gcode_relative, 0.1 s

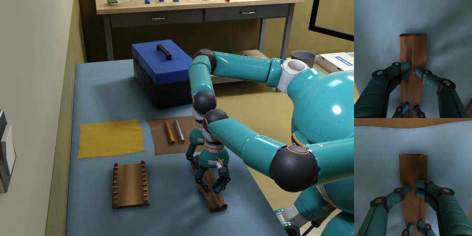R 476 -51 33, 0 0 -100, -100 -1 0, 9, tips 0 -14 145, 12 12 146, -12 12 146. L 474 65 33, 1 0 -100, 100 0 1, 9, tips 0 13 145, 12 -14 147, -12 -14 147. Base. Camera 736 892 788, -16 -85 -51, -98 19 0

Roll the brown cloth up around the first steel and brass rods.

T1 G91 G1 X-5.6 Y0.2 Z0.0 A0.0 B0.0 C0.0 S10.4
T2 G91 G1 X-4.9 Y0.0 Z-0.6 A0.0 B0.0 C0.0 S10.7
T2 M100 (index) 0.0 -0.1 -1.2
